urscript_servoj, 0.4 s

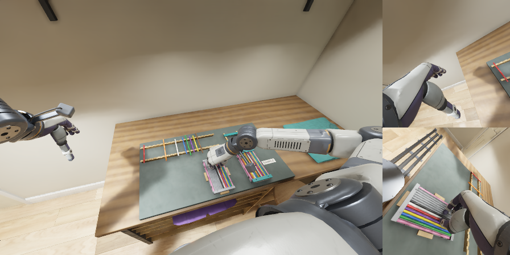R joints 18 80 -47 126 77 -43 -36, 365 -272 847, 7 -12 -99, 31 95 -9, 3, tips 15 33 124, 16 59 126, 6 44 74, -10 41 66, -22 39 59. L joints 89 55 -80 118 61 -82 64, 546 201 1069, 0 0 -100, -100 0 0, 96, tips 15 12 123, 21 -106 124, 4 -106 125, -13 -107 122, -28 -104 102. Torso joints 717. Base. Camera 123 -34 1430, 64 -30 -71, -42 -91 0
servoj([0.3137, 1.3910, -0.8188, 2.2024, 1.3471, -0.7568, -0.6200]) # right
rq_move(246) # right
set_thumb([0.015, 0.033, 0.124]) # right
set_index([0.016, 0.059, 0.126]) # right
set_middle([0.006, 0.044, 0.074]) # right
set_ring([-0.010, 0.041, 0.066]) # right
set_little([-0.022, 0.039, 0.059]) # right
servoj([1.5457, 0.9516, -1.3892, 2.0608, 1.0575, -1.4259, 1.1128]) # left
rq_move(0) # left
set_thumb([0.015, 0.012, 0.123]) # left
set_index([0.021, -0.106, 0.124]) # left
set_middle([0.004, -0.106, 0.125]) # left
set_ring([-0.013, -0.107, 0.122]) # left
set_little([-0.028, -0.104, 0.102]) # left
set_torso([0.717])
set_base([0.000, 0.000, 0.0000])

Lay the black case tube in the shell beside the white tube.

servoj([0.3738, 1.3434, -0.7926, 2.2019, 1.3598, -0.8491, -0.5884]) # right
rq_move(243) # right
set_thumb([0.015, 0.033, 0.125]) # right
set_index([0.016, 0.058, 0.125]) # right
set_little([-0.021, 0.039, 0.059]) # right
servoj([1.5455, 0.9513, -1.3893, 2.0589, 1.0579, -1.4250, 1.1114]) # left
set_base([0.000, 0.000, -0.0001])
